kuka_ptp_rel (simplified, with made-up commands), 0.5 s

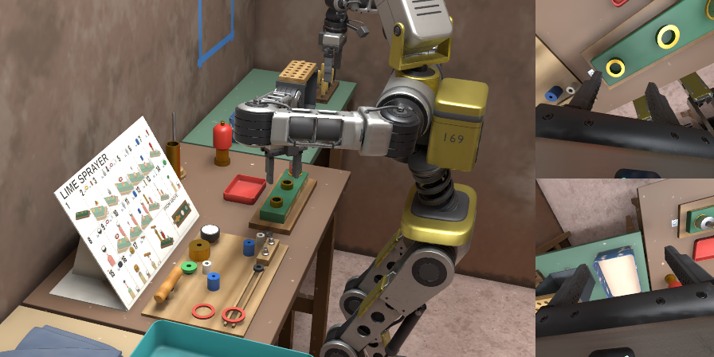R joints -9 103 27 123 -69 98 -141, 312 -346 280, 0 0 -100, 0 100 0, 110. L joints 95 26 -102 118 89 -79 -132, 337 52 128, 0 0 -100, -69 -72 0, 64. Torso joints 399. Base. Camera -106 1689 1021, 25 -85 -47, -95 -30 4

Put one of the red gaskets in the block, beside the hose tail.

R: PTP_REL {A1 -0.21, A2 -0.29, A3 -0.25, A4 0.20, A5 -0.46, A6 -0.24, A7 0.03}
L: PTP_REL {A1 0.11, A2 20.27, A3 -4.87, A4 9.18, A5 -4.74, A6 1.79, A7 9.11}
SET_torso({t1 2.9})
